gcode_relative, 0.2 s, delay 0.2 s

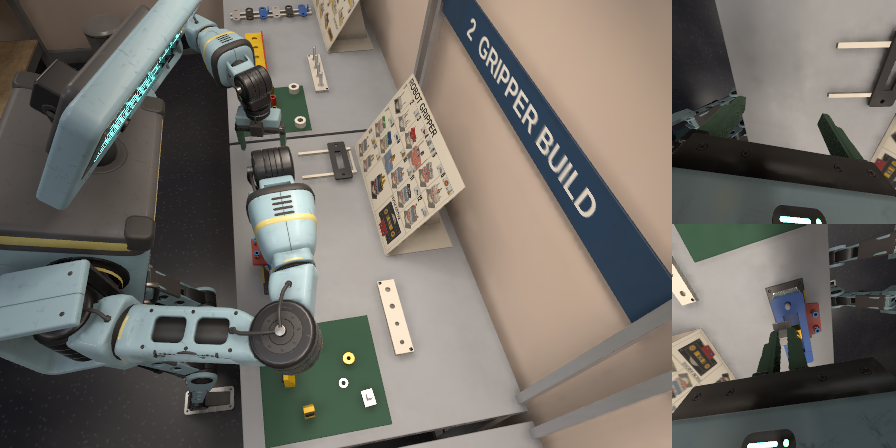R 378 -38 199, -1 0 -100, -100 2 1, 11. L 358 304 128, 0 0 -100, 97 -25 0, 102. Base. Camera 384 -565 971, 13 56 -82, 98 -18 3

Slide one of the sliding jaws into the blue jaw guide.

T1 G91 G1 X-2.7 Y12.5 Z-17.9 A0.1 B-0.2 C0.2 S0.0
